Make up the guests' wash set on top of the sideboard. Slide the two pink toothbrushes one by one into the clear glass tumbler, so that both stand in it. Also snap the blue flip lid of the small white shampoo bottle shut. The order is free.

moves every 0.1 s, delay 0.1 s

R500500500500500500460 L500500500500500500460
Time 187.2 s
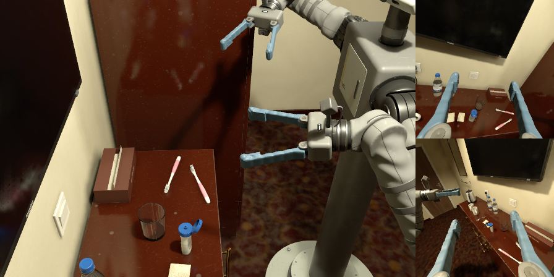C538 R522630505455529416412503548124e560627642 L517634414403516519517486598124e624690374

R500508502501500500460 L498508500499500498460
R500520506502500499460 L495520500498500495460
R500536510503501499460 L492535500497501492500
R500549513504501498475 L490546501496501489460
R499557514504501498500e506526512 L490552503495501488460
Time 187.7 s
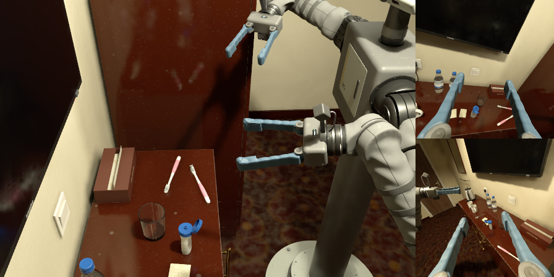C538 R522640507455532417412502548084e561632644 L515643414405524519517487598084e625690374

R498562515504501498500e507529513 L491555505494501487460
R497563513503501499500e506533511 L492556507494501487460
R497564510502502500500e504538508 L493556507495501487460
R495565507501502501500e501543504 L494556508495501487461
R495564503500502502500e500547501 L496556509495501487500
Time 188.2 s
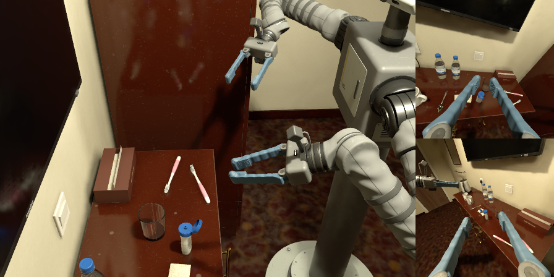C538 R521668512453535419414501550070e563646648 L511668417412543518516492598000e629690374

R496559500500502502500e499550498 L497551509495501488500
R498550497499502501500e500551496 L498544508496501489500
R500542495499502501500e502551494 L499537507496501491500
R500537494e507562492 L499533506497501492500
R501534492499501501500e514577487 L499531505497501493500
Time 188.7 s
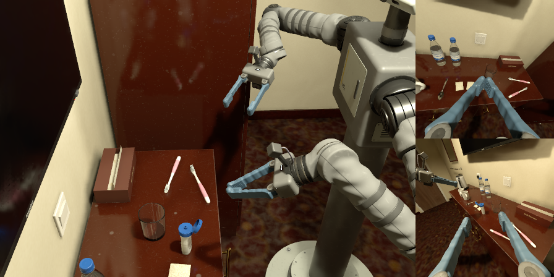C538 R520687511451534419415500552070e563667646 L511685420419556517517495598000e629686373

R502532491498501502500e523589482 L498529504498501493500
R502530491497501502500e531593476 L498527504498501493500
R501530490497502502500e539593470 L498527504498501493500
R500533484497502502500e547598456 L497532505497501492500
R499538477496502502500e556599442 L496538506496502491500
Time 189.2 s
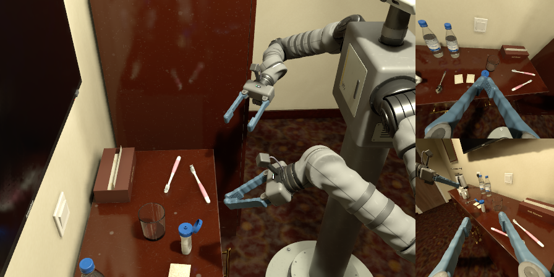C538 R521697507450530419415500553070e574703636 L510695422424563516518497598000e627682371

R497541469496501502500e558590432 L496545506496502490500
R493541462495501502500e551573429 L495550507496502488500
R488538455496500502500e533552433 L495551506496502489500
R483534450497499502500 L495548505496502490500
R479531448 L497540504
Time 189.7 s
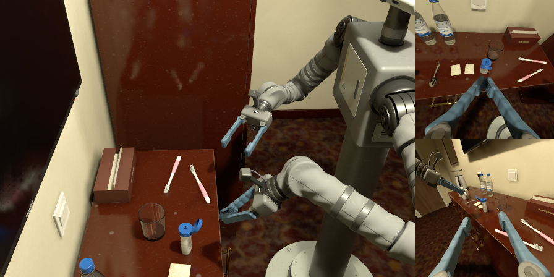C538 R517713491449524417415500552070e591730610 L508714425435574514521499598000e619675369

R475528448499498501500 L497529503
R471524448501498500500 L499519503
R467521449502497499500 L499510501500500499500
R465518449503496499500
R463517450503495498500
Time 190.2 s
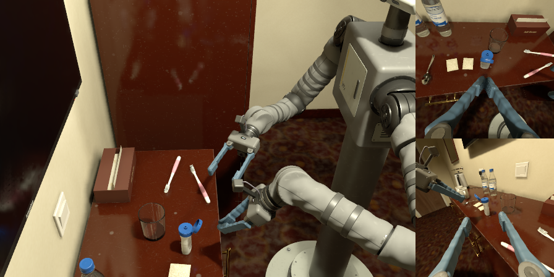C538 R505723470452524416413500549070e581731591 L507722425437577514521500598000e617678370

R463517450505494498500
R464520450507494497500
R468522454509493496500
R473523460510493496500
R479519469509494496500
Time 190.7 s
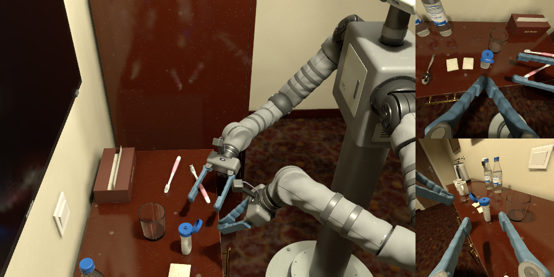C538 R492732451461534414409500541070e563721575 L507723425437577513521500598000e617678370

R485514479507496497500
R491509488505497498500
hold
R498502498
hold
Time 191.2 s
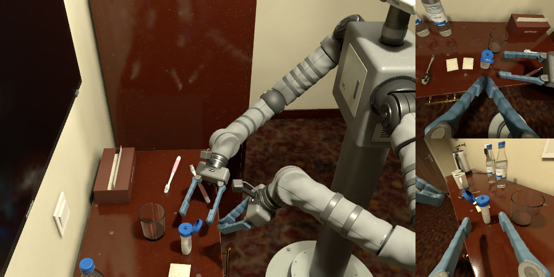C538 R488736445466540415407500537070e557715569 L507722425437577514521500598000e617678370

hold
hold
R496504491500501500487 L492503501
R492510481 L484507503500501500500
R487517468 L478509504
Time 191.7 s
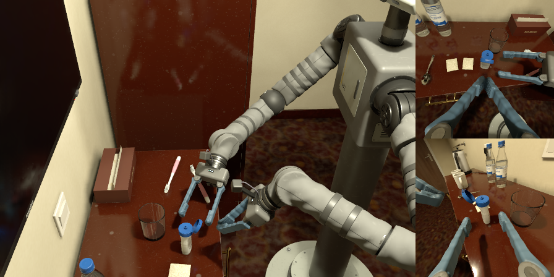C538 R486737441466540415407500538068e557714566 L504724426437577514521500598000e615680371

R484521460 L478510504500501500500
R485520462500501500500 L482507504
R487517468 L487505503
R491513477 L493503502
R493508485
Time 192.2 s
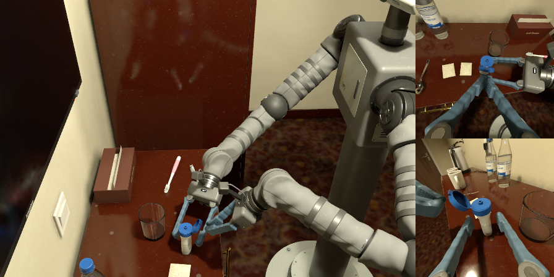C538 R481744429465540415408500538057e556707549 L498726427438577514522500598000e609687374

R496505491501501500500
hold
hold
hold
hold
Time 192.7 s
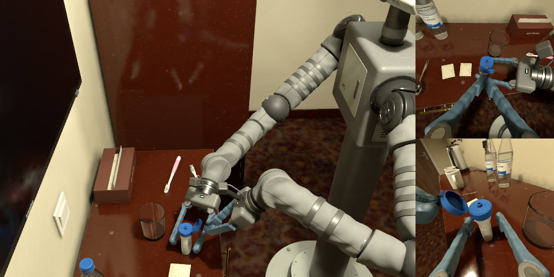C538 R480745427465541416408500539057e556705545 L498726427437577514522500598000e609687374

R500500500500500500467
hold
hold
hold
hold
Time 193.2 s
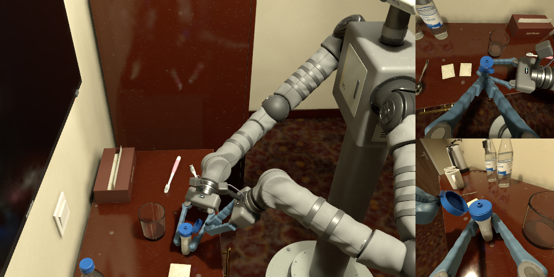C538 R480745427465541416408500539025e556705545 L498726427437577514522500598000e609687374

hold
L498500500
R500501500 L492500501
R500502500 L485499503
L481494504
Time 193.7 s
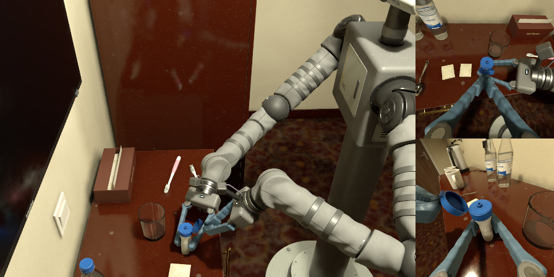C538 R480745427465541416408500539025e556705545 L496726427437577514522500598000e607688375

L479489505
L478489505
L476491506
L474493506
L474494506
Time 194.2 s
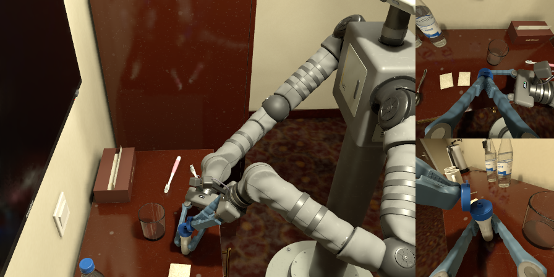C538 R480745427465541416408500539025e556705545 L486723430437577514522500598000e598691379

L473496506
L475499506
L480505505
L487511503
L493514502
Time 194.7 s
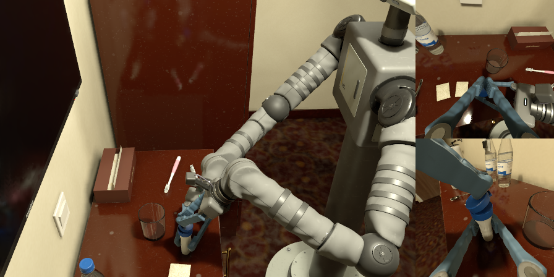C538 R480745427464541416408500539025e556705545 L478723432438577514522500597000e590694383

L497515501
L499515500
L500517500
L501517500
hold
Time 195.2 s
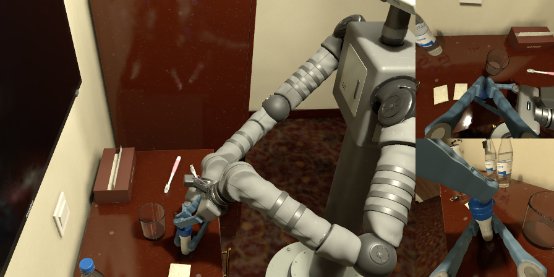C538 R480745427464541416408500539026e556705544 L477725432436576514522500597000e590695384

hold
L501516500
L501515500
L501510500
L502497499
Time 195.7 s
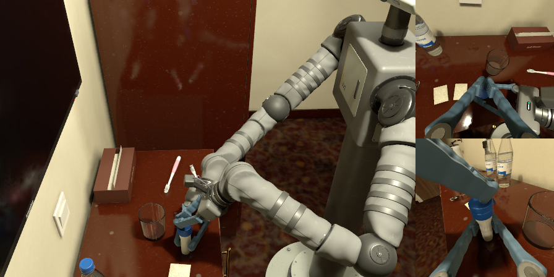C538 R480745427464541416408500539025e556705544 L477725432436576514522500597000e590695384

L503483499
L502480499
hold
hold
hold
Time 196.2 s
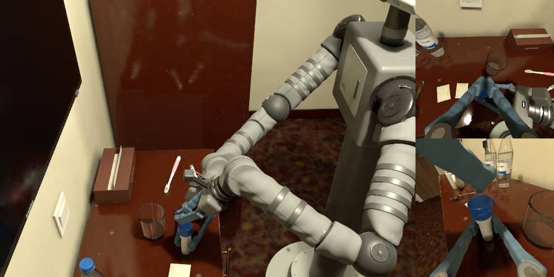C538 R480745427465541416408500539025e556705545 L478720432437577514522500598000e589692383

hold
hold
R500501500500500500536 L500500500500500500540
hold
hold
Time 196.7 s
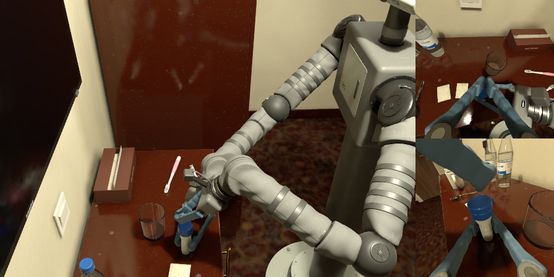C538 R480745427465541416408500539027e556705545 L478720432437577514522500598000e589692383

hold
hold
hold
hold
hold
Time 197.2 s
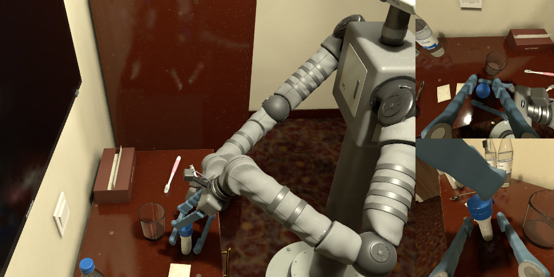C538 R480746427465541416408500539061e556705545 L478720432437577514522500598040e589692383

hold
hold
R502496505499500500500
R505489515498501501500
R511480530497501501500 L500496505500502499500
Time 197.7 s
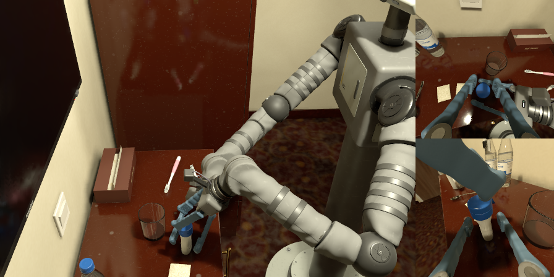C538 R481744428464540416408500539061e556707547 L478720432437577514522500598040e589692383

R519470544495502502500 L499489513499504498500
R529464553493503503500 L497487528498511496500
R539462557490505504500 L495490545497521492500
R547465558489506505500 L493497560495532489500e449490526
R554472558490506505500 L491503571494539488500e441489535
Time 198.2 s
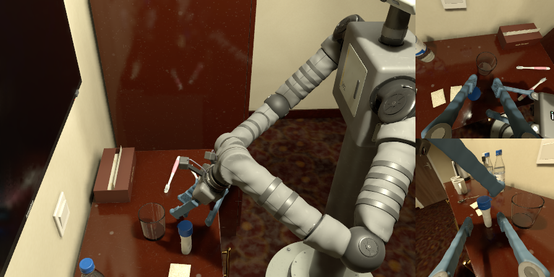C538 R492732448458530414410500544061e566723573 L476717444447582523541500591040e578689387

R558481559492505504500 L490508576493542489500e440488542
R559490561495504503500 L489512577493543492500e442488547
R557496564 L489515577494544495500
R554499567e564515557 L489518576496544497500
R550504568500500499500 L489520576499544499500
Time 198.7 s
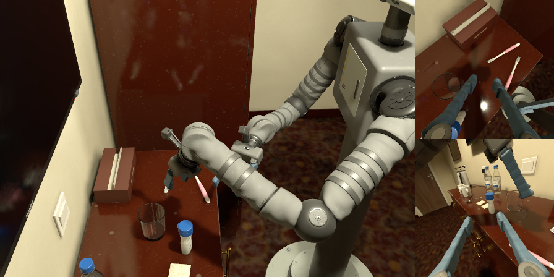C538 R515727473452523415413500549061e591735595 L472722475477589539585500552040e555685406

R547511567503500498500 L489522575501544501500
R541516560505500497500 L489524573504544502500
R534518549506500497500 L490527571507543502500
R524516534505499497500 L492527562507536501500
R513511520 L493525550506526501500
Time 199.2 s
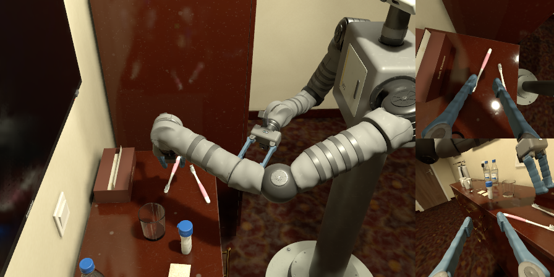C538 R531732496453529417413500550061e609733616 L468732504504586550600499495040e540680434

L494520534504515501500
L495514521
L496509512
R500500500
hold
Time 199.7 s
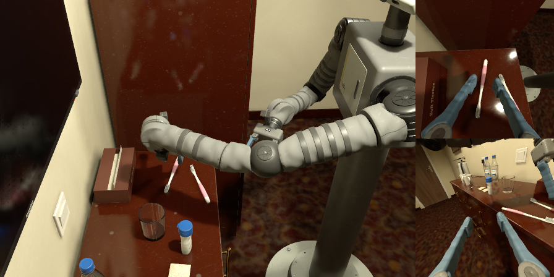C538 R532733498453531417413500549061e610732619 L466738514510585552598500481040e536679447

hold
hold
L500512501500500500494
L500524503
L500534505
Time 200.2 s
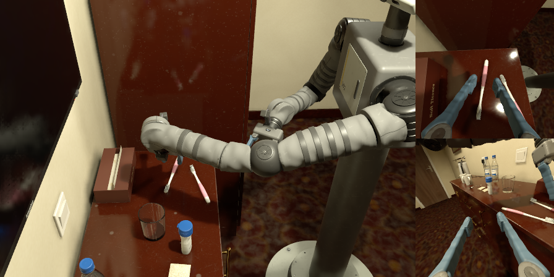C538 R532733498454531417413500549061e610732618 L466742514510585552598500481039e536680449

L501537507
L500532505
L500524504
L500514502
hold
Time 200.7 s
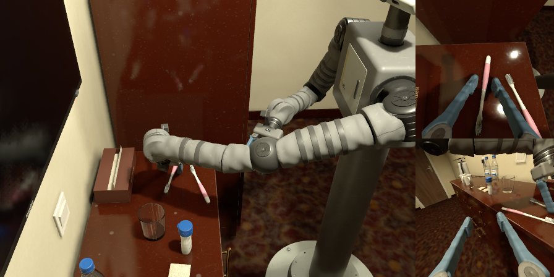C538 R532733498454531417413500549061e610732618 L466752516510585552598500481034e537683455

hold
hold
L500503500500500500490
L500503500500500500490
L500503500500500500490
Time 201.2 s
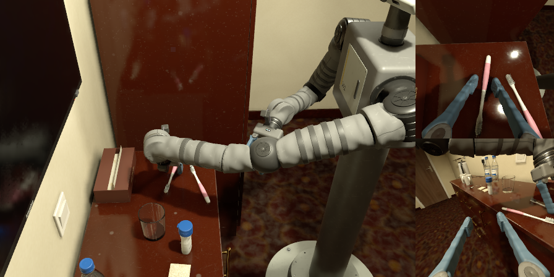C538 R532733498454531417413500549061e610732618 L466752516510585552598500481034e537683455

hold
L500503501500500500484
hold
hold
hold
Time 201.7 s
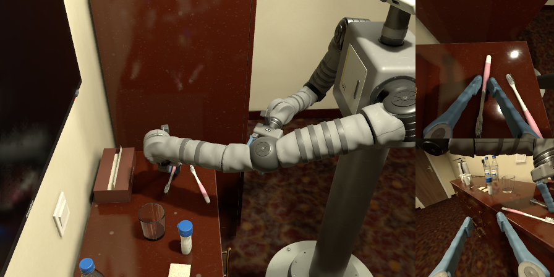C538 R532733498454531417413500549061e610732618 L466752516510585552598500481011e537683456

hold
hold
hold
hold
L501495497
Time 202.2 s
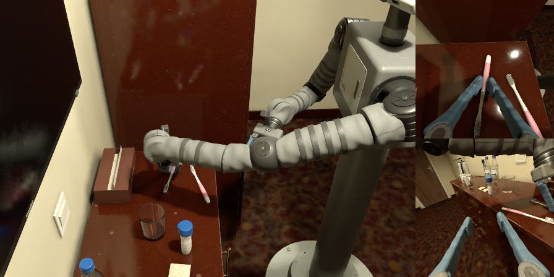C538 R532733498454531417413500549061e610732618 L466752516510585552598500481011e537683456

L502484493e502502482
L500469484497502505500e502500465
L496455475492506514500e503495450
L492447465486512522500
L490443456480519528500
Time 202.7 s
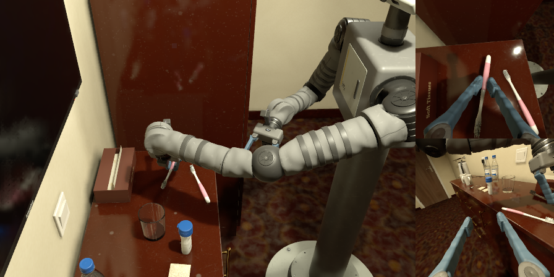C538 R532733498454531417413500549061e610732619 L465740509502589545596510476011e538681442

L489443448477524529500
L489444441476528527500
L489447435477529525500
L489451431477530525500e513463450
L488456428475530525500e518469449
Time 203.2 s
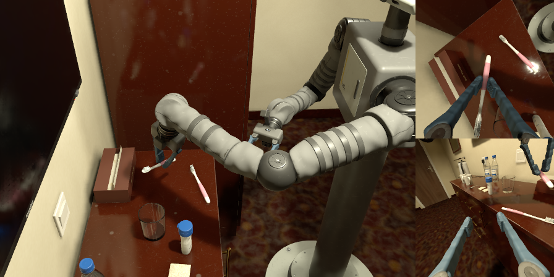C538 R532733498454531417413500549061e610732619 L460718485477595520571530437011e540666421

L487462428472528526500
L487470429468525526500
L488478433464520525500
L490487440465515521500e517476472
L491494448470510515500e513478481
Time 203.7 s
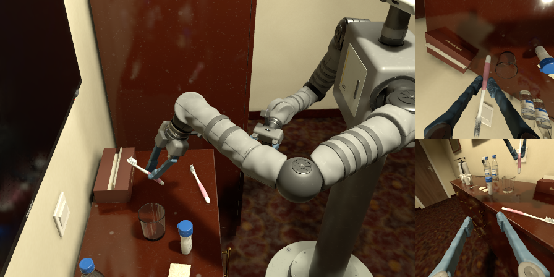C538 R532733498454531417413500549061e610732619 L455707457446584492536514408011e549656404

L493499459479506509500e509480487
L495502471488503505500e506486491
L497502483e504491495
L499502491
hold
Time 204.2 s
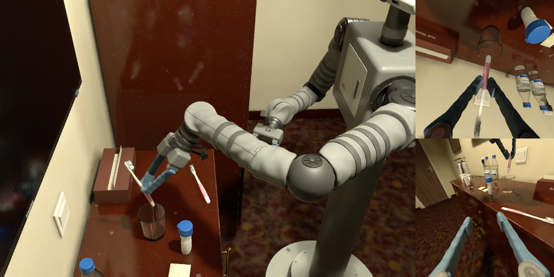C538 R532733498454531417413500549061e610732618 L453707446439576480530499405011e551650400

hold
hold
L500513500
L500526500
L501542500
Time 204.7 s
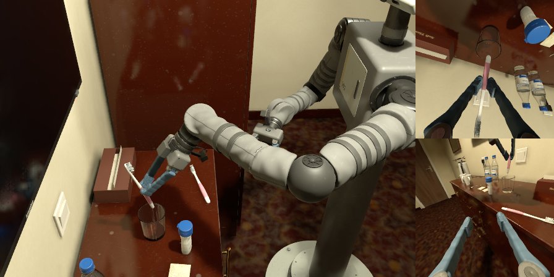C538 R532733498454531417413500549061e610732618 L453712445439576480530499405011e551652400

L500550500
L501550499
L500545499
L501534499500500500500
L501525500
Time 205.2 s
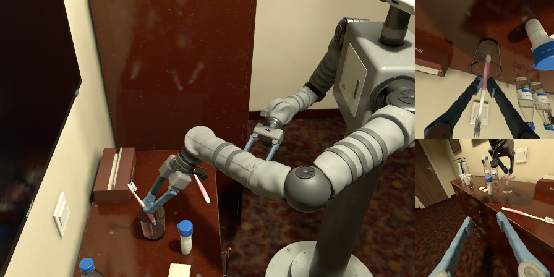C538 R532733498453531417413500549061e610732618 L453728445439576479530499405011e551661401

L500515500
L500508500
hold
hold
hold
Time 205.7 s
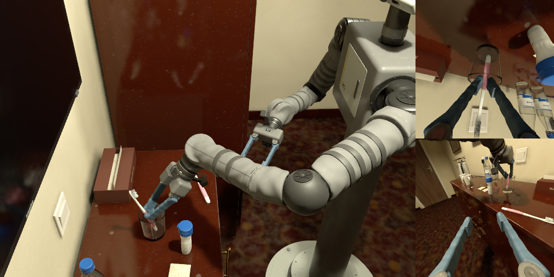C538 R532733498454531417413500549061e610732618 L453732445439576479530499405011e551663402

L500500500500500500512
hold
hold
hold
hold
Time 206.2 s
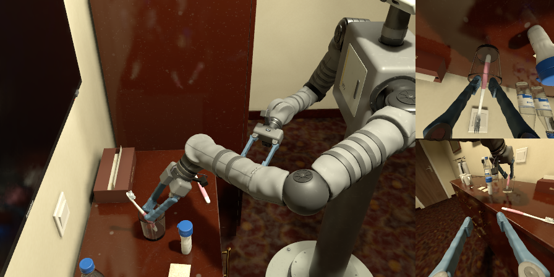C538 R532733498454531417413500549061e610732618 L453732445439576479530499405023e551663402

hold
L501498501
L506490504
L513481509501498499500e499484498
L523474519502489495500e489466510
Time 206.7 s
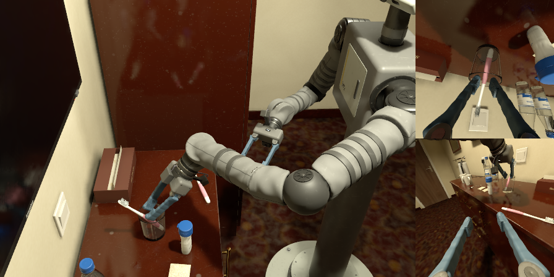C538 R532733498454531417413500549061e610732618 L455730446439577479531499405023e551661401

L531472528505479491500e478452527
L535477536507468488500e470452544
L536485539508460487500
L535494543508455488500
L534501548508452490500
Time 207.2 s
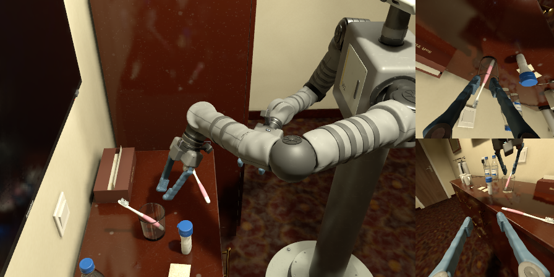C538 R532733498453531417413500549061e610732618 L467722459462586467566501425023e541646416

L533507550507451494500
L532512551505451497500
L530516550502451499500
L529519550498451500500
L528522548495452500500
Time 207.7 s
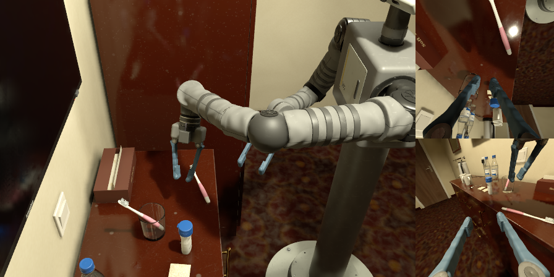C538 R532733498453531417413500549061e610732618 L480727479494590457599500485023e532650442

L527525545492454500500
L523524539492463499500
L519522533493473499500
L514518524
L509513516498493500500
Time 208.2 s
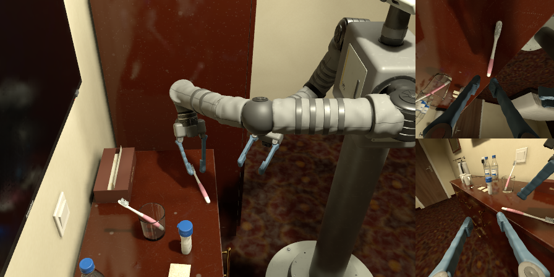C538 R532733498453531417413500549061e610732618 L489736495518585451594500533023e532658468

hold
hold
hold
L500501500
hold
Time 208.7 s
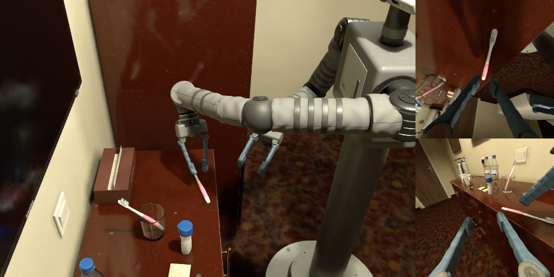C538 R532733498454531417413500549061e610732618 L490738497519585451594500535023e533660470

hold
L500512498500500500511
L501524495
L502534493
L502536492
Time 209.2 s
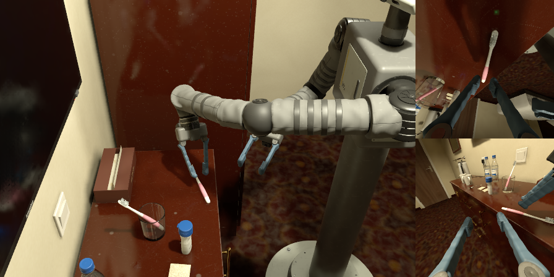C538 R532733498454531417413500549061e610732618 L491745495519585450594500535028e533664470

L502531493
L502524495
hold
hold
hold
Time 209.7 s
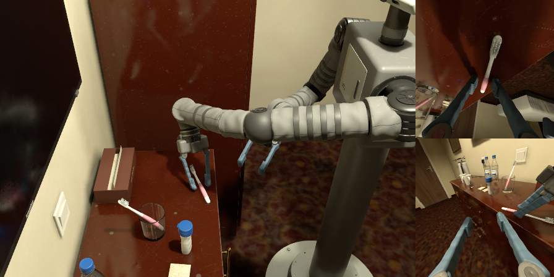C538 R532733498454531417413500549061e610732618 L491752494519585450594500535034e534669470

hold
L500503500500500500490
L500503500500500500490
L500503500500500500490
L500503499500500500490
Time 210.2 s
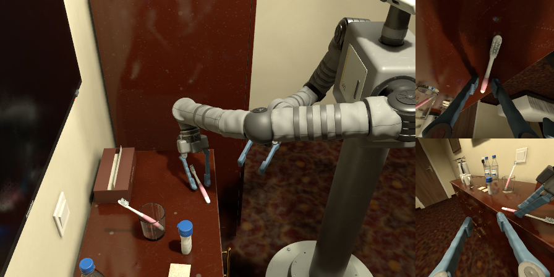C538 R532733498454531417413500549061e610732618 L491752494519585451594500535024e534669470

L501503499500500500490
L501503499500500500490
L501502499500500500494
hold
L500502500
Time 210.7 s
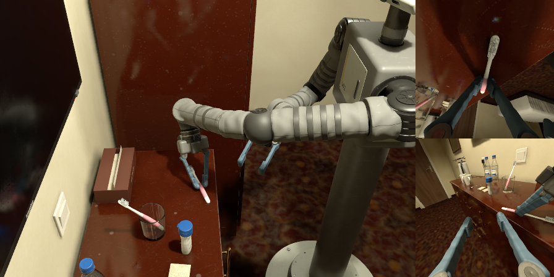C538 R532733498454531417413500549061e610732618 L491752494518585451594500535011e534669470

hold
hold
hold
L499495498
L498484496
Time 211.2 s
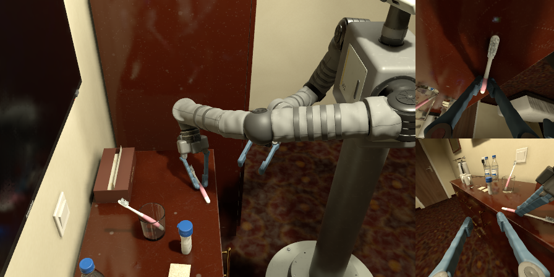C538 R532733498454531417413500549061e610732618 L491752494519585451594500535011e534669470

L494468492501497506500
L490453489504492516500
L486444484508485525500e494460431
L483441481512479531500e500463421
L480442477515473533500e507467421
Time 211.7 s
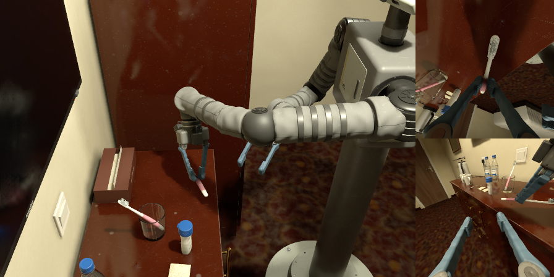C538 R532733498454531417413500549061e610732619 L486733488501592460584521551011e532657450

L477443472516469533500e512472426
L474445466517467531500e516478432
L470449461517466530500e520481437
L467456457518466530500e523490440
L465463455520468531500e527496441
